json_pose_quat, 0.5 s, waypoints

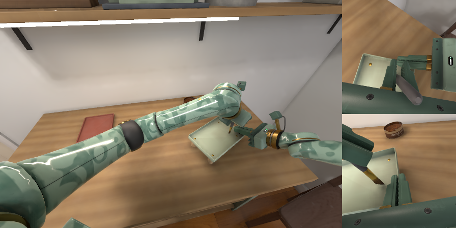R 619 -131 64, 50 73 -47, 82 -57 -1, 2. L 602 -101 131, 54 -39 -75, -58 -82 1, 11. Base. Head 19 43. Camera 178 27 497, 69 24 -68, 33 -95 0
{"right": {"position": [0.619, -0.131, 0.064], "rotation": [0.244, -0.761, -0.393, -0.455], "gripper": 0.002}, "left": {"position": [0.602, -0.101, 0.131], "rotation": [0.113, 0.891, -0.280, 0.338], "gripper": 0.011}, "base": [0.000, 0.000, 0.000], "head": [0.331, 0.752]}

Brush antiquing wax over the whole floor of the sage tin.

{"right": {"position": [0.620, -0.132, 0.063], "rotation": [0.245, -0.763, -0.393, -0.452], "gripper": 0.000}, "left": {"position": [0.646, -0.035, 0.127], "rotation": [0.105, 0.892, -0.281, 0.339], "gripper": 0.000}, "base": [0.000, 0.000, 0.001]}
